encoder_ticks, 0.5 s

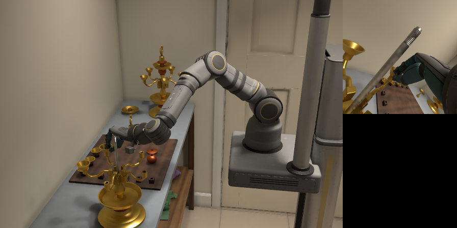R joints -13 46 44 88 -106 80 126, 566 259 222, 52 -14 -85, 73 -45 52, 2, tips 13 31 105, 20 44 106, 6 46 105. Torso joints 490. Base. Camera 146 1336 857, 17 -89 -42, -98 -18 -2
1899,2572,2547,3053,839,2955,3487,2,13,31,105,20,44,106,6,46,105,490,0,0,2048

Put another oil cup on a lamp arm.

1898,2573,2544,3054,832,2954,3489,17,14,24,105,20,57,107,6,51,105,490,0,0,2048
